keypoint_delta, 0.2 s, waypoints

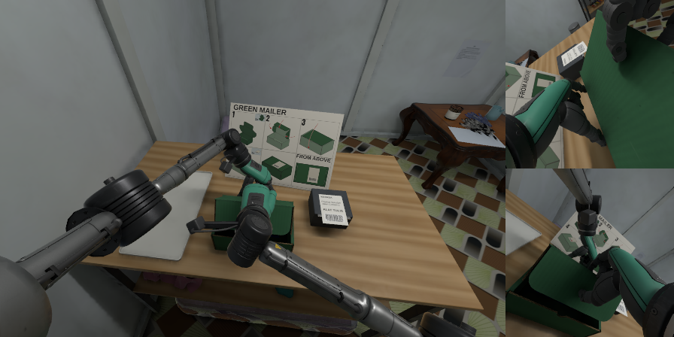R -1 457 333, 5 93 36, 11 -36 92, 28, tips 15 15 124, 16 73 125, 6 43 72, -10 40 64, -21 39 58. L 12 553 443, -7 99 -15, -99 -5 13, 72, tips 15 13 123, 15 -106 123, 6 -43 74, -10 -40 66, -22 -39 59. Base. Head 7 41. Camera 637, 0 69 73, 100 1 0

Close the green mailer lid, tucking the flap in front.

R501518504500501497501497505t500501500i499506500m500500502r500500502l500500502 L500500500500501501500501501t501500500i500500500m500500500r500500499l500500500 B500500500
